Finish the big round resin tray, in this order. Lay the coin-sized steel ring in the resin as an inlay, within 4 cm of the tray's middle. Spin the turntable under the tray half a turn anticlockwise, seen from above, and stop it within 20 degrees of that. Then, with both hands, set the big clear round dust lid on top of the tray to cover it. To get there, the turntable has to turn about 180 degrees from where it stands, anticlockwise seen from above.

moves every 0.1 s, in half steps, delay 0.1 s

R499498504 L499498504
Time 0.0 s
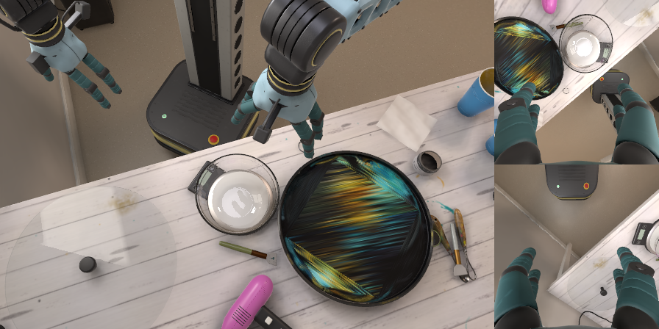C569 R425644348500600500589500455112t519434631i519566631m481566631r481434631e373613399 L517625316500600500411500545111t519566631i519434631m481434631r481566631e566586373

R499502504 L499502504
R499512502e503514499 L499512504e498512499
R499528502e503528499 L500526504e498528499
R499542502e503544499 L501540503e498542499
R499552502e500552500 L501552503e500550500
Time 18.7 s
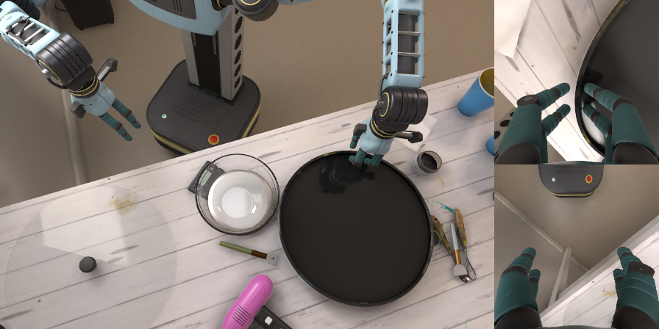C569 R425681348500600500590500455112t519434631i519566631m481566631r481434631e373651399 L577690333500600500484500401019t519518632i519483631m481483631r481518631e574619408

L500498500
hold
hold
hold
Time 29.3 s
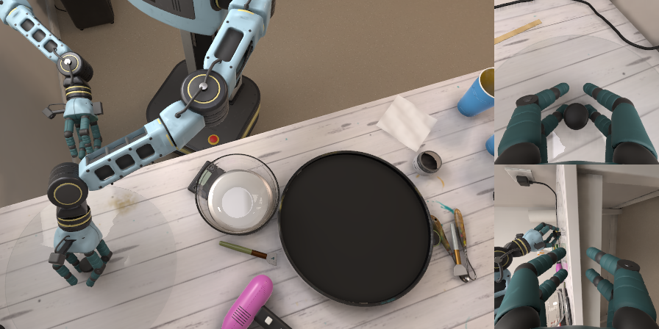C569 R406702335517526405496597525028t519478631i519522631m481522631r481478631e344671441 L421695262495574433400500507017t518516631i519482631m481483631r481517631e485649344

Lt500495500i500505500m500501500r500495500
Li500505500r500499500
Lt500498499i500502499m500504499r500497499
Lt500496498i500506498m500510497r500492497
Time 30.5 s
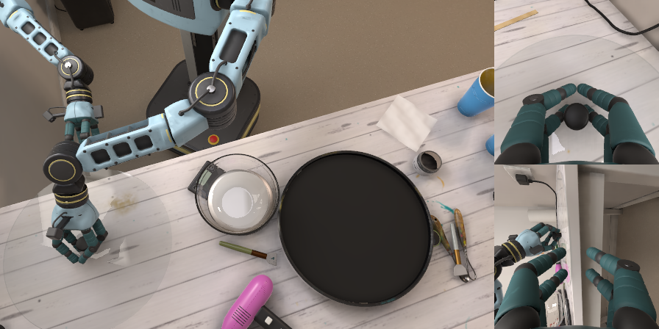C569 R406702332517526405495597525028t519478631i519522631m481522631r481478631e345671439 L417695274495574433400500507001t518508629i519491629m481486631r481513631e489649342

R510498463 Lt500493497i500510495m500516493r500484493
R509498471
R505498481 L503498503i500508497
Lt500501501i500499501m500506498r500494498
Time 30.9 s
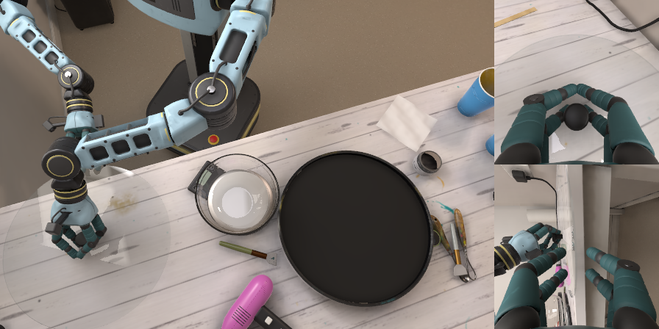C569 R408702326517526405495597525028t519478631i519522631m481522631r481478631e348672434 L416695275495574433400500507000t518506628i519494627m481488630r481512630e489649342

Lt500504501i500495502m500503499r500497499
Lt500504501
L501498503t500501500i500499500m500506498r500493498
Lt500495498i500508497m500512495r500487495
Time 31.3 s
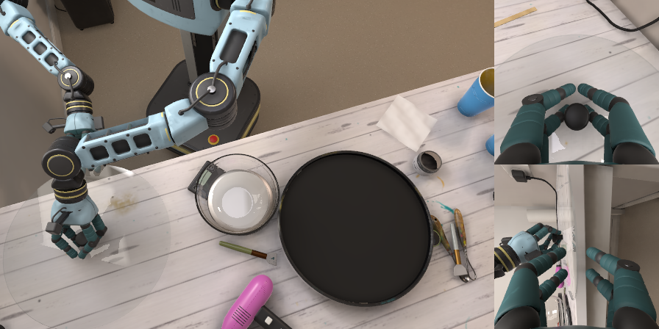C569 R408702325517526405495597525028t519478631i519522631m481522631r481478631e348672433 L416695275495574433400500507003t518509629i519490629m481487630r481513631e489649342

Lt500492497i500511495m500515493r500484493
Lm500515494
Lt500498500i500504499m500511496r500489496
L500496504t500504502i500495502m500503500r500497500
Lr500497499
Li500496501m500504499
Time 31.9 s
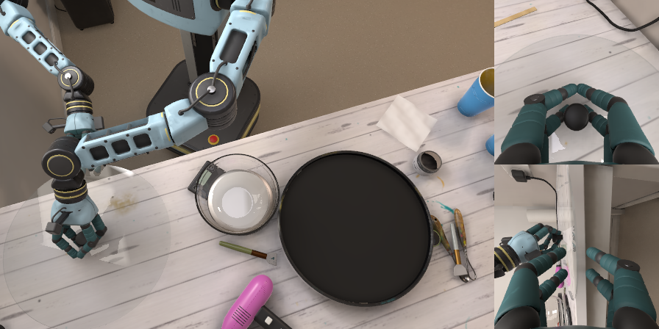C569 R408702325517526405495597525028t519478631i519522631m481522631r481478631e348672433 L416695275495574433400500507000t518507629i519493628m481487630r481512630e489649342

Lt500497498i500504498m500510496r500490496
Lt500492496i500511495m500516493r500485493
Lm500516493r500484493
R502498501t500505500i500494500m500494500r500506500 Lt500496499i500506498m500513495r500487495
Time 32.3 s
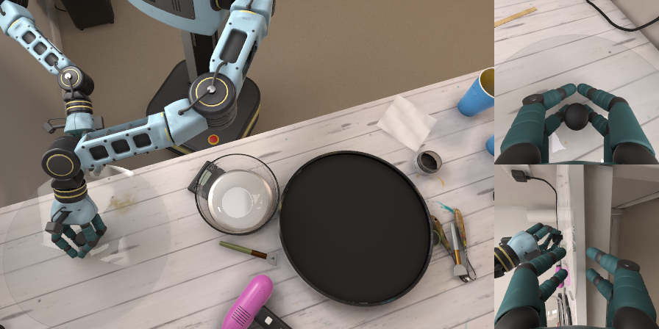C569 R408702325517526405495597525028t519478631i519522631m481522631r481478631e348672433 L416695275496574433400500507000t518507629i519493628m481487630r481512630e489649342

Lt500503502i500496502m500503499r500497499
R501498498t500505500 Li500495502
Rt500505500i500494500m500494500r500506500 Lt500503501i500496501
R501500498t500505500i500494500m500494500r500506500 Lt500498499i500503499m500508497r500492497
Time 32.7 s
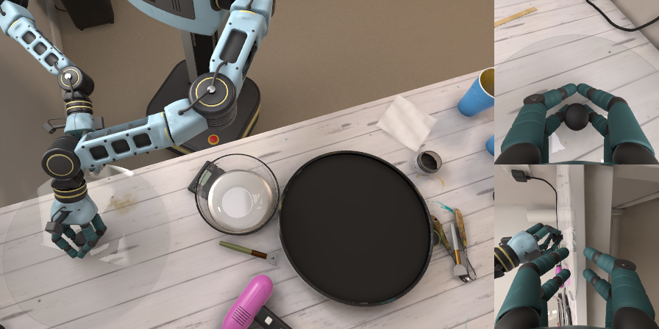C569 R408702325517526405495597525018t519482631i519517631m481517631r481483631e348672433 L416695276495574433400500507000t518508630i519492629m481487630r481513631e489649342

R503500499t500505500i500494500m500494500r500506500 Lt500494497i500510496m500514494r500486494
R503498499t500505500i500494500m500494500r500506500 Lt500493496i500511495m500516493r500484493
Rt500505500i500494500m500494500r500506500 Lt500495498m500515494
Rt500505500i500494500m500494500r500506500 Lt500499500i500501499m500508497r500492497
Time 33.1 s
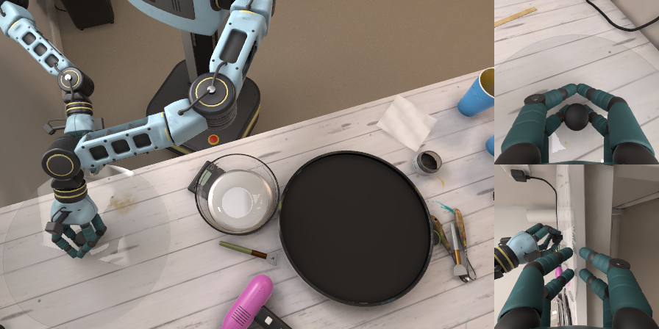C569 R408702324517526405495597525006t519488631i519511631m481511631r481489631e348672432 L416695275495574433400500507000t518506629i519494628m481488630r481512630e489649342

Rt500505500i500495500m500495500r500500499 Lt500503501i500495501m500503499r500497499
Rt500502499i500496498m500497498r500504498 Lt500503501
Rt500505497i500492495m500492495r500510495 Lt500501501i500499501m500505499r500495499
Rt500508495i500487493m500487493r500515493 Lt500496499i500506498m500511496r500489496
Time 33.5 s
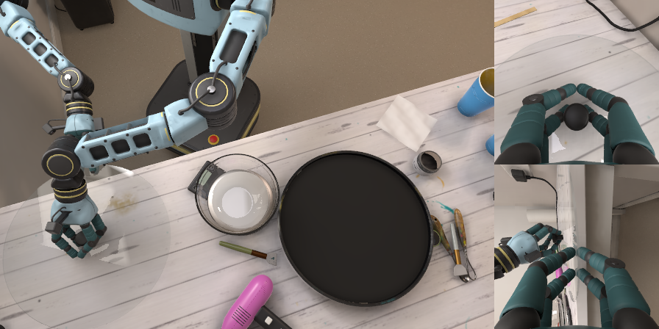C569 R408702324517526405495597525000t519491632i519508632m481508632r481490632e348672432 L416695275495574433400500507001t518508629i519491629m481487630r481513630e489649342

Rt500509496i500486493m500487493r500515493 Lt500493497i500511496m500516494r500484494
Lr500485493
R501488503t500507497m500487494 L502486501t500496498i500506497m500513494r500487494
R501474503 L504472501t500504501i500496501m500503499r500497499
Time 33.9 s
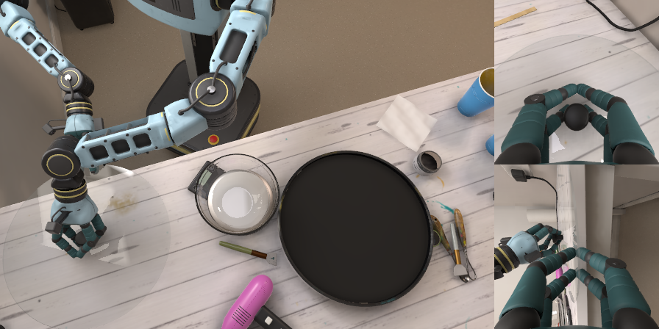C569 R408702324517525405495597525000t519492631i519507631m481507631r481492631e349672432 L416695276495574433400500507000t518506629i519494628m481488630r481512630e489649342

R503454503 L503450503i500495501
R505436504 L505432504
R509414504 L509412504t500498499i500502499m500508497r500491497
R516398504 L516396504t500493497i500510496m500514494r500485494
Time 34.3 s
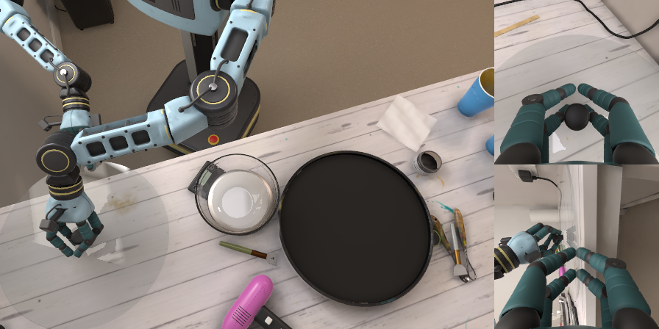C569 R408695324517525405495597525000t519492631i519507631m481507631r481492631e347668431 L416688276495574433400500507003t518509630i519490629m481487631r481513631e490646342

R528392505 L529388503t500492497i500511495m500515493r500484493
R542394503 L542388503i500509496
R558406501500498500500 L562402501500498500500t500500501i500501500m500508497r500492497
R571420500500496500500 L575416499502496501500t500504502i500496502m500503499r500497499
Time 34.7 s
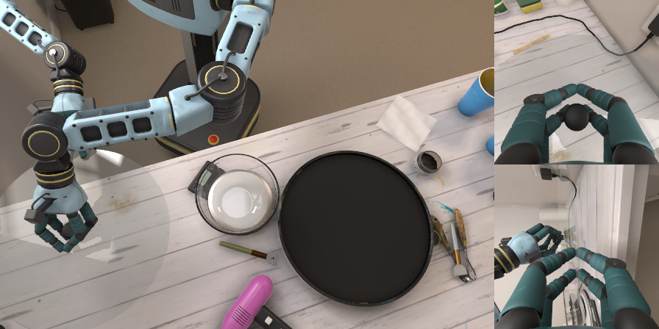C569 R412677324517525405495597525000t519492631i519507631m481507631r481492631e346658427 L420670276495574433400500507000t518506628i519494628m481488630r481512630e494638341

R585438501500496500500 L592436501i500496502
R597454504500496500500 L606452505501494498500t500501500i500498500m500505498r500495498
R612470509500494500500e557488432 L625470510501492498500t500496498i500506498m500511496r500489496
R626484513498490499500e568492430 L641480514501490498500t500492496i500511495m500515493r500484493
